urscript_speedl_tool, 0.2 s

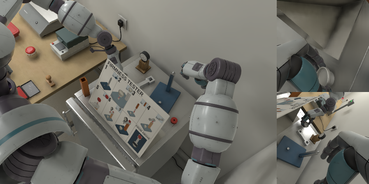R 301 808 594, 35 90 25, -70 8 71, 60, tips 21 18 153, 30 98 155, 6 98 154. L -21 1115 831, 38 92 12, -29 -1 96, 50, tips 21 -23 153, 30 -93 155, 6 -95 154. Base. Camera 1150, 6 84 54, 100 -7 0

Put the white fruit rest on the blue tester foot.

speedl(in_tool([0.000, 0.000, 0.000, 0.00, 0.00, 0.00]), a=5) # right
rq_move(126) # right
set_thumb([0.000, 0.000, 0.000]) # right
set_index([0.000, 0.000, 0.000]) # right
set_middle([0.000, 0.000, 0.000]) # right
speedl(in_tool([0.000, 0.000, 0.000, 0.00, 0.00, 0.00]), a=5) # left
rq_move(181) # left
set_thumb([-0.001, -0.016, -0.001]) # left
set_index([0.001, 0.014, -0.002]) # left
set_middle([0.000, 0.019, -0.002]) # left
set_base([0.000, 0.000, 0.00])
